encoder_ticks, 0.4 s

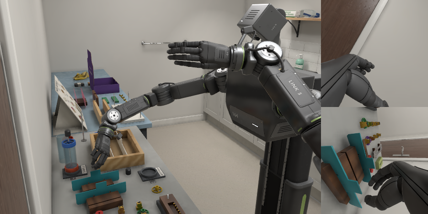R joints 64 45 -73 70 111 -39 -103, 661 -216 963, 64 4 -77, -5 100 1, 18, tips 13 24 104, 20 54 106, 6 55 105, -8 33 56, -18 33 50. L joints 73 59 -27 136 49 -65 119, 464 145 1434, 52 -84 -15, -83 -46 -30, 81, tips 13 10 103, 18 -89 104, 3 -89 105, -11 -90 102, -24 -88 86. Torso joints 793. Base. Camera 794 810 1535, -35 -88 -32, -93 38 0
2774,2562,1216,2848,3311,1603,872,18,13,24,104,20,54,106,6,55,105,-8,33,56,-18,33,50,2874,2715,1741,3592,2605,1311,3401,81,13,10,103,18,-89,104,3,-89,105,-11,-90,102,-24,-88,86,793,0,0,2048

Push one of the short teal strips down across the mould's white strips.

2723,2529,1240,2792,3327,1615,802,18,13,24,104,20,55,106,6,55,105,-8,33,56,-18,33,50,2874,2715,1742,3592,2605,1311,3401,81,13,10,103,18,-89,104,3,-89,105,-11,-90,102,-24,-88,86,793,0,0,2048
